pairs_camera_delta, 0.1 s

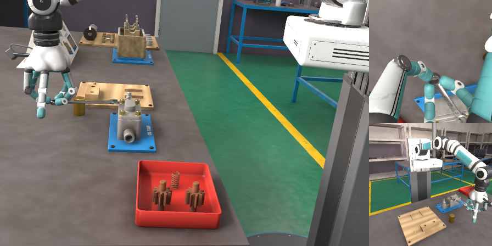R -333 -48 1088, -4 93 35, 91 -11 39, 18, tips 0 -7 131, 112 -36 130, 14 19 133, -14 16 133, -112 -36 130. Camera 441, 9 -93 -35

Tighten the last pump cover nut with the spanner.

position x=-1 y=-1 z=+0 grip=-15 thumb thumb_x=+0 thumb_y=+12 thumb_z=-12 index index_x=+0 index_y=+0 index_z=+0 middle middle_x=-9 middle_y=-12 middle_z=-10 ring ring_x=+11 ring_y=-11 ring_z=-10 little little_x=+0 little_y=+0 little_z=+0
